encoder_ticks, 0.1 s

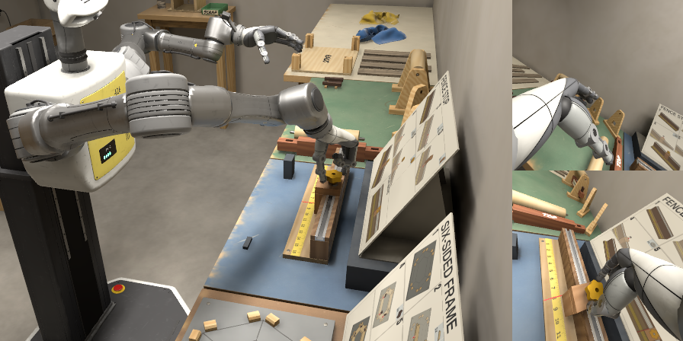R joints 107 45 -101 102 85 -37 41, 687 17 119, 0 -1 -100, 70 72 -1, 29, tips 14 20 134, 16 82 135, 7 47 78, -11 44 70. L joints -56 74 52 139 29 -22 127, 461 479 265, 72 -59 -38, -68 -70 -22, 104, tips 9 10 133, 25 -112 135, 6 -113 135, -11 -113 131. Torso joints 580. Base. Camera 808 -1088 750, -24 84 -49, 97 26 -2
3266,2555,903,3203,3012,1623,2512,29,14,20,134,16,82,135,7,47,78,-11,44,70,1406,2892,2643,3629,2377,1798,3487,104,9,10,133,25,-112,135,6,-113,135,-11,-113,131,580,0,0,2048

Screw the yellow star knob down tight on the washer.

3182,2552,1048,3119,3226,1556,2084,29,13,19,134,17,82,135,7,47,80,-11,44,71,1405,2894,2646,3630,2379,1796,3488,104,9,10,133,25,-112,135,6,-113,135,-11,-113,131,579,0,0,2048
